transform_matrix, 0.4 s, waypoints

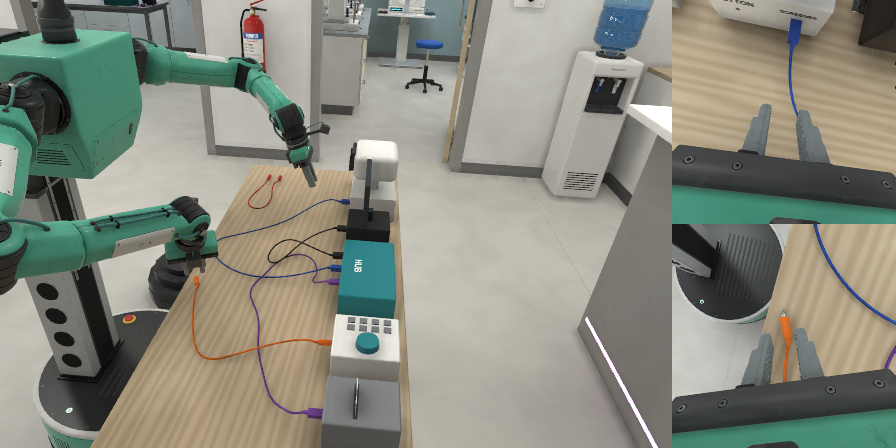R 389 -216 878, -17 37 -91, 91 42 0, 24. L 625 206 928, 35 0 -94, -1 -100 0, 28. Base. Camera 775 -1107 1573, -5 85 -52, 100 8 4
right matrix: -0.380 0.910 -0.168 0.389 0.830 0.416 0.372 -0.216 0.408 0.001 -0.913 0.878; gripper: 0.024
left matrix: 0.938 -0.007 0.347 0.625 -0.006 -1.000 -0.004 0.206 0.347 0.002 -0.938 0.928; gripper: 0.028
base: 0.000 0.000 0.000

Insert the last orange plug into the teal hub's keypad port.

right matrix: -0.386 0.906 -0.173 0.387 0.827 0.423 0.371 -0.206 0.409 0.000 -0.913 0.833
